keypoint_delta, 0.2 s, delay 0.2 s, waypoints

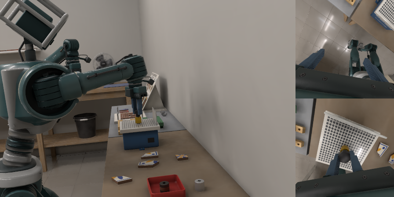R -70 265 1407, 0 100 0, 63 0 -78, 28. L -371 137 1508, 0 100 0, 45 0 -89, 110. Base. Camera 422, -1 14 99, 100 8 0

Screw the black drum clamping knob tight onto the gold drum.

R501500501520499480479499518 L500500499501500501500500501 B499500500
